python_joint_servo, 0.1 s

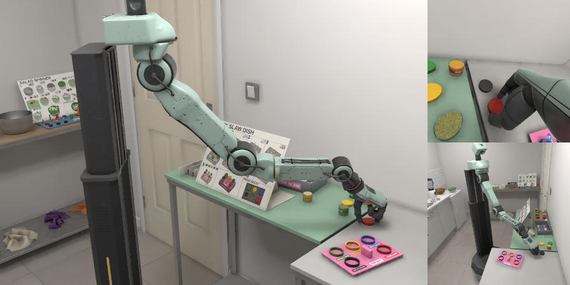R joints 1 36 53 10 -52 0, 812 45 20, 0 18 -98, 100 -2 0, 25, tips 20 25 149, 19 87 150, 8 52 81, -13 50 71. Torso joints 731. Base. Camera 312 -1555 891, -3 94 -33, 100 2 -4
arm.servo_j([0.020, 0.622, 0.926, 0.180, -0.902, -0.004])
arm.gripper.move(0.025)
arm.move_thumb(0.020, 0.025, 0.149)
arm.move_index(0.019, 0.087, 0.150)
arm.move_middle(0.008, 0.052, 0.081)
arm.move_ring(-0.013, 0.050, 0.071)
torso.move(0.731)
base.move(0.000, 0.000, 0.000)

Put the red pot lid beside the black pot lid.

arm.servo_j([0.020, 0.623, 0.925, 0.180, -0.902, -0.005])
arm.gripper.move(0.027)
arm.move_thumb(0.020, 0.023, 0.149)
arm.move_index(0.019, 0.089, 0.150)
arm.move_ring(-0.013, 0.050, 0.072)
